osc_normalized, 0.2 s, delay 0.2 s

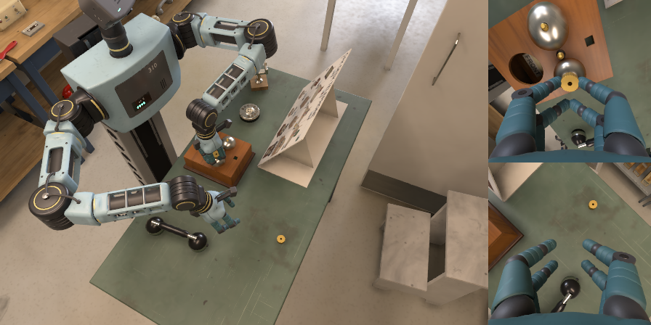R 547 -137 1004, 23 35 -91, 83 -56 0, 36, tips 19 -26 131, 19 26 131, -19 26 131, -19 -27 131. L 360 -3 976, 0 0 -100, 97 -23 0, 18, tips 19 17 130, 19 -17 131, -19 -6 127, -19 6 127. Base. Camera 876 -399 1953, -36 39 -85, 78 62 -5

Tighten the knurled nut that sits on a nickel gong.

[0.000, 0.000, 0.000, 0.000, 0.000, 0.000, 0.35, 0.000, 0.000, 0.000, 0.000, 0.000, 0.000, 0.000, 0.000, 0.000, 0.000, 0.000, 0.000, -0.017, 0.045, 0.000, -0.002, 0.000, -0.695, 0.94, 0.000, 0.000, 0.000, 0.000, 0.000, 0.000, 0.000, 0.000, 0.000, 0.000, 0.000, 0.000, 0.000, 0.000, 0.000]
